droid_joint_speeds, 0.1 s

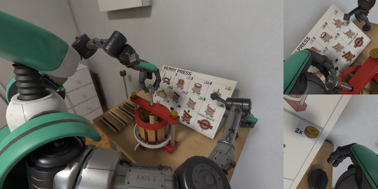R joints 80 48 -62 63 56 -59 27, 708 -387 72, 0 0 -100, 98 -19 0, 60, tips 15 9 124, 24 84 125, 7 84 126, -10 41 66, -22 39 59. L joints 127 12 -83 104 79 -90 80, 435 -109 305, 3 1 -100, -97 23 -2, 24, tips 15 -27 125, 23 -66 125, 6 -67 125, -10 -43 56, -22 -42 51. Torso joints 177. Base. Camera 129 -460 580, 50 68 -54, 76 -64 -10

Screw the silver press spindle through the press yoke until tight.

[0.00, 0.00, 0.00, 0.00, 0.00, 0.00, 0.00, 0.37, 0.000, 0.000, 0.000, 0.000, 0.000, 0.000, 0.000, 0.000, 0.000, 0.000, 0.000, 0.000, 0.000, 0.000, 0.000, -0.03, 0.00, -0.03, 0.03, -0.03, 0.02, 0.02, 0.90, 0.000, 0.000, 0.000, 0.000, 0.000, 0.000, 0.000, 0.000, 0.000, 0.000, 0.000, 0.000, 0.000, 0.000, 0.000, 0.000, 0.000, 0.000, 0.00]
